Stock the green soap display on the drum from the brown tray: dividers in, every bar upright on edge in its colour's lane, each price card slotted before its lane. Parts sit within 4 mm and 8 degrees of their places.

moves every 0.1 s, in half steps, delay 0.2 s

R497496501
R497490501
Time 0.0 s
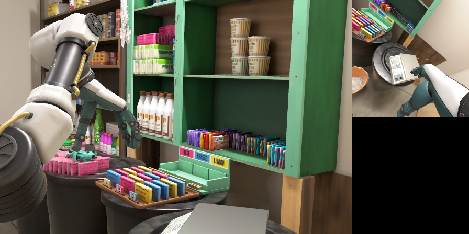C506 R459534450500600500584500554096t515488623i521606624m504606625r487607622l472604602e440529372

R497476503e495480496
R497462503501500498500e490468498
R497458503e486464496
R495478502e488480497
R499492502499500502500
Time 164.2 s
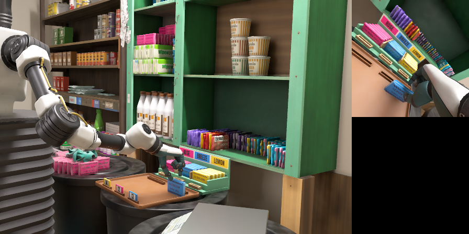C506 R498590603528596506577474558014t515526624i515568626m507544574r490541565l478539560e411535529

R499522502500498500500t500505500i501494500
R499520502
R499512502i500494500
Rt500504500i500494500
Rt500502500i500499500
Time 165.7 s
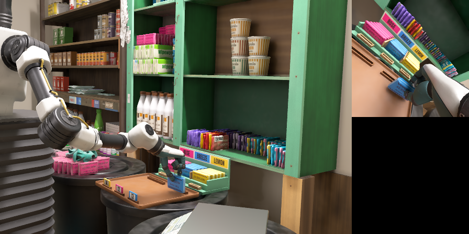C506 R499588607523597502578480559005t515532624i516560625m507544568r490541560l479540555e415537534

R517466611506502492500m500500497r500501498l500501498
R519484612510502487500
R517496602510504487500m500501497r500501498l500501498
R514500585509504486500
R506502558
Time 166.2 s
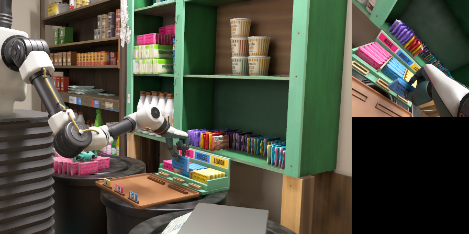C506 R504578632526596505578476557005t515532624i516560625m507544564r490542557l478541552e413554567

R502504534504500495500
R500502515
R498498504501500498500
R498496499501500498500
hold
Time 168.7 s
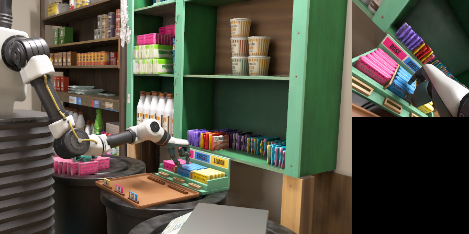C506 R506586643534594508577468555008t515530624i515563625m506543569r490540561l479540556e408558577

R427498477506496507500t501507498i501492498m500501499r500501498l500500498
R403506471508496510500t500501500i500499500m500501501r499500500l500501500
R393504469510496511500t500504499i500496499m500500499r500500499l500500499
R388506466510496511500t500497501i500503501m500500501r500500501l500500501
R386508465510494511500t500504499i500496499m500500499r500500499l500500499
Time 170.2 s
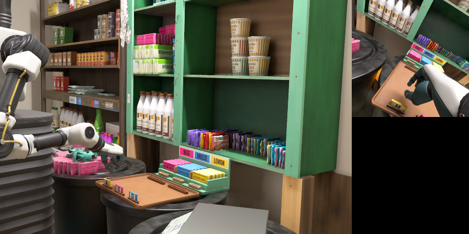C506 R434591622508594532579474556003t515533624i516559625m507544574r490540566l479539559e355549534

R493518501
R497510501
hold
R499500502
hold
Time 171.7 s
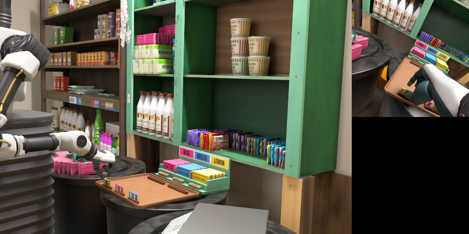C506 R430596621505594533579475556003t515533624i516560625m507544574r490540566l479539559e352548535

R498518504t500504500i500496500
R498514504503500499500
R499510502t500504500i500496500
Rt500504500i500496500
Ri500496500
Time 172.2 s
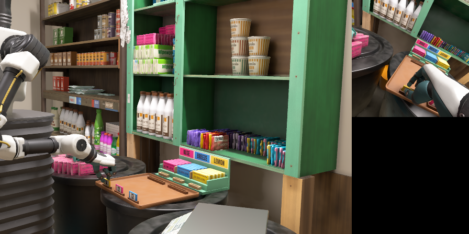C506 R430600621506594535579474556000t515537624i516556625m507544574r490540566l479539559e351549536

Rt500501500i500498499
Rt501505498i501494497m500500498r500500498l500500498
R499494502m500500497r500500497
R499486502t501507498i501493498m500500497r500500497l501500497
R499470502m500500497r500500497
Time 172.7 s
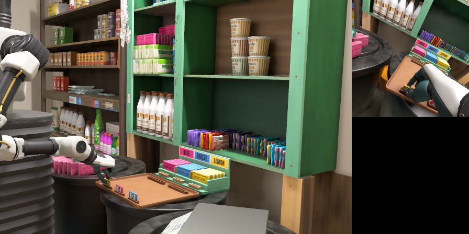C506 R430600621506594535579474556000t515538624i516555625m507544573r490540565l479539558e351549536

R502458501m500500497r500500497l501501498
R514460502498500499500t500506498m500500497r500500497l500500498
R534470502
R563484502496500500500i501494498m500500497r500501498l500501498
R587492503493502501500
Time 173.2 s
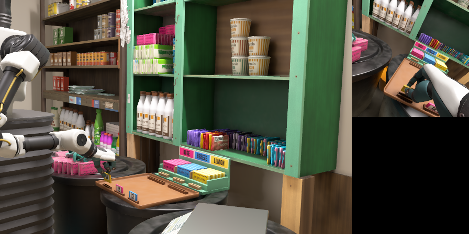C506 R432593621506594534579475556000t515538624i516554625m507544568r490540560l479540555e357548533

R605498502493502501500
R615496504494504499500r499501499
R620496502494504499500
R620494502492504498500
R620496502492504498500
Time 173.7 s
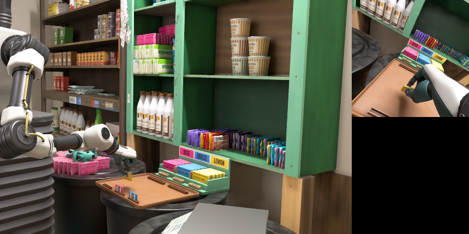C506 R456592621506595530580478556000t515538624i516554625m507544566r490541559l479541553e389545529

R618496502492504498500
R618496502494504499500
R618494502494502499500
R618494502492502498500
R616494503492504498500
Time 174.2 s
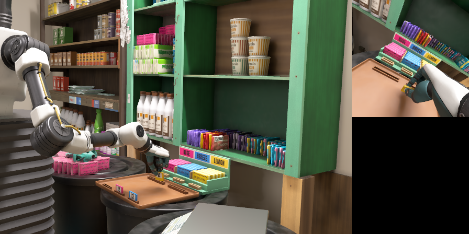C506 R487592621506597524581481555000t515538624i516554625m507544566r490541558l479541553e410544540

R600500502494504499500
R579504501
R551506499496502498500
R527504499
R509502500
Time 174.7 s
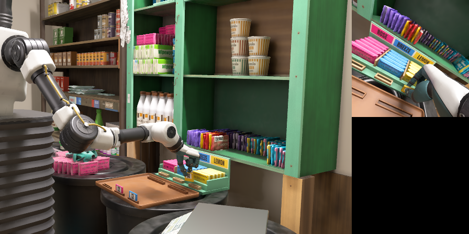C506 R513592621506598519582484554000t515538624i516554625m507544566r490541558l479541553e422545556

hold
hold
hold
Rt502507498
hold
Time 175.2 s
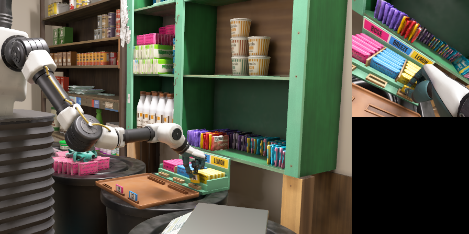C506 R515593621507598518583484554000t515538624i516554625m507544566r490541558l479541553e422545558

R496494498
hold
R496494498
hold
hold
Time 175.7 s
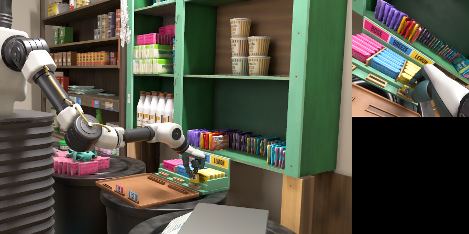C506 R515593621507598518583484554000t515538624i516554625m507544566r490541558l479541553e422545558

hold
R496498498498500499500
R497500497496500498500
R496502498
R498502499
R498502499501500498500
R496502498502500496500
R496502500503498497500
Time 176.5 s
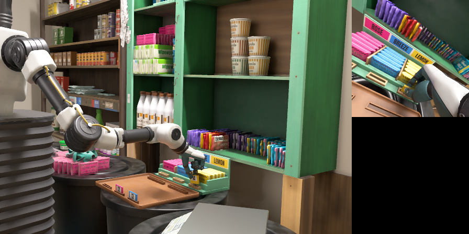C506 R515594620508598516583485554000t515538624i516554625m507544566r490541558l479541553e422546558

R496502500505498498500
R499502497508500502500
R500504496513500506500
R501504494515500507500
R501504494515498505500
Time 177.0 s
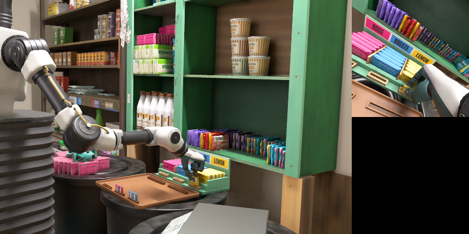C506 R515596620508597521582482554000t515538624i516554625m507544566r490541558l479541553e422545556

R497504497510498502500
R499504497505500503500
hold
hold
hold
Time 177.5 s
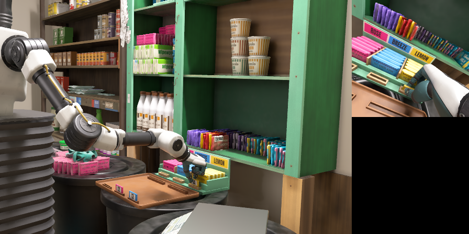C506 R515598619504595530583480553000t515538624i516554625m507544566r490541558l479541553e423544555

R496496498t501505499i501496499
R495494497t500502500i500499500
Rt500499500i500501500
R496490498t500496500i499503500
R496484498t500495499i499503499
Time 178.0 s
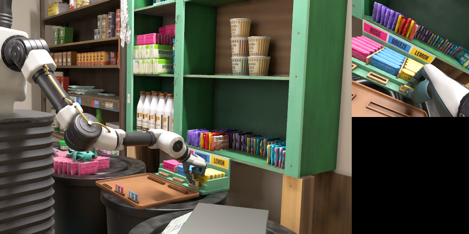C506 R515598619504595530583480553000t515538625i516555626m507544566r490541558l479541553e423544555

R494476499t500497500
R486470498i500503500m500500501r500500501l500500501
R474468495m500501503r500500502l500498503
R453476487497500497500m500501504
R430488481496500494500m500501504r500500502l501499503
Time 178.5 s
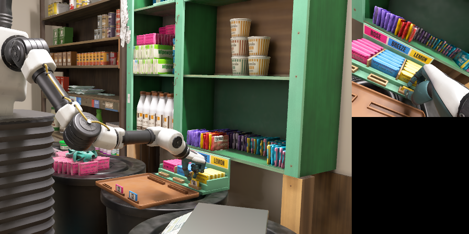C506 R513594619504595530583480553003t515534624i516559625m507544566r490541559l478541554e422542550

R405494476494500493500r500500502l501499502
R389494473493498492500m499500502r500500502l501500502
R382494474493498492500m499500502r500500502l500500502
R382494474494500493500r500500502
R382494474494500495500m500500501r500500502l500500502
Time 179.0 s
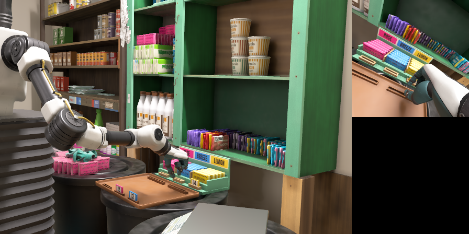C506 R493591613510596525581478554004t515534624i516560625m506545571r490541562l479539558e411536529

R382494474492498494500m500499501r500500502
R385494473493498492500
R385496471493500492500m500499501r500499501
R391500474494500495500m500499501r500499501
R406502479494500495500
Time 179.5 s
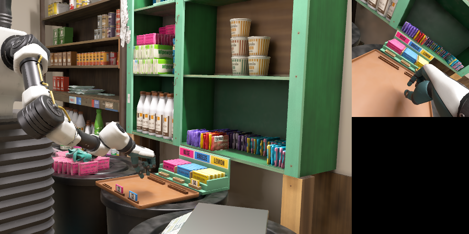C506 R463590606516597519579476556003t515534624i516560625m506544573r490541565l478539560e398526514

R430512485495500496500
R453520492497500497500
R477524498
R490520502
R499512502
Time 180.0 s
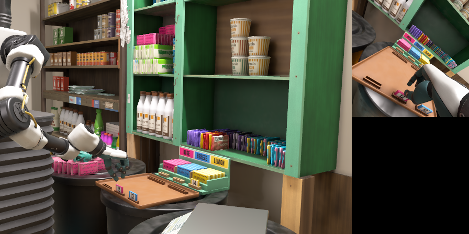C506 R445593601520597515579475556003t515534624i516560625m506543574r490540566l478539560e377531513

hold
R501498503
hold
hold
hold
hold
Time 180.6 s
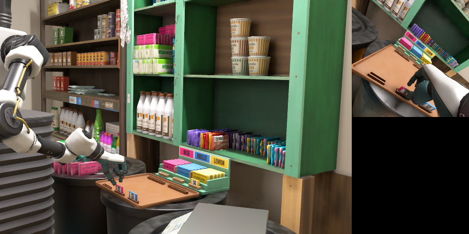C506 R444596601520597515579475556003t515534624i516560625m506543574r490540566l478539560e375532514

R502498505
hold
hold
R499500502
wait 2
R499502502
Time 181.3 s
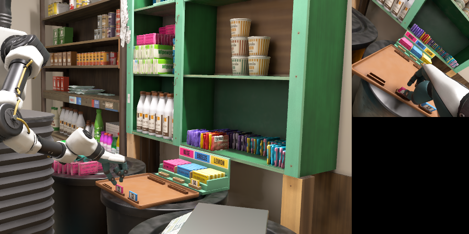C506 R445596601520597515579475557003t515534624i516560625m506543574r490540566l478539560e375533515

R499506502
R499514502497498501500
R499518502t500505500i500495500
R501516503
R501510503t500505500i500495500
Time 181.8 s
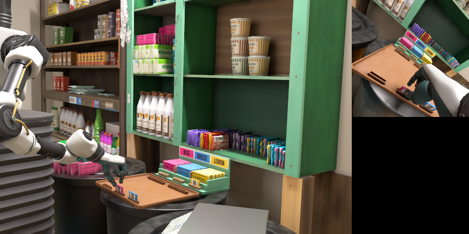C506 R445598601520597514578476557003t515534624i516560625m506543574r490540566l478539560e373535517

R499506502t500505500i501495500
Rt500502499i500496499l500500499
Rt500506498i501492497m500500497r500500497l501500498
Rl501500497
R501492503t501509498i501492498m500500497r500500497
